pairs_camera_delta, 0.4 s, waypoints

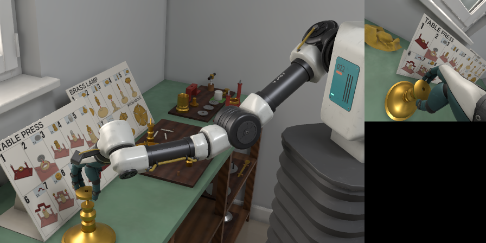R -255 183 1178, -8 90 42, -73 -34 60, 51, tips 15 13 124, 24 79 126, 6 79 126, -11 43 56, -22 42 51. Base. Camera 834, 5 -91 -41

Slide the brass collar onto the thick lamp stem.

position x=+0 y=+9 z=+3 grip=-15 thumb thumb_x=+0 thumb_y=+11 thumb_z=-1 index index_x=-1 index_y=-5 index_z=-1 middle middle_x=+0 middle_y=-5 middle_z=-2 ring ring_x=+0 ring_y=+0 ring_z=+0 little little_x=+1 little_y=+0 little_z=+0 | base forward=+0 left=+0 turn_left=+0.0
